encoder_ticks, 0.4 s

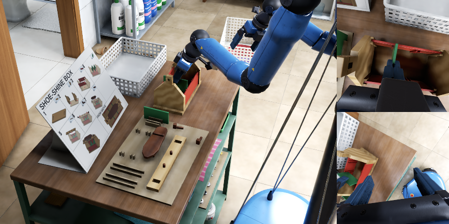R joints -5 -18 134 0 -91 -136, 398 -186 201, 42 4 -91, -56 -77 -29, 94. L joints -24 13 84 -15 -77 37, 572 63 110, 41 10 -91, 23 -97 0, 5. Torso joints 831. Base. Camera -273 1386 1152, 44 -66 -61, -83 -56 1
1989,1843,3570,2051,1015,499,94,1781,2196,3004,1878,1172,2475,5,831,0,0,2048

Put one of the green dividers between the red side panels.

1989,1842,3570,2051,1015,499,94,1780,2199,2921,1872,1250,2497,0,831,0,0,2048
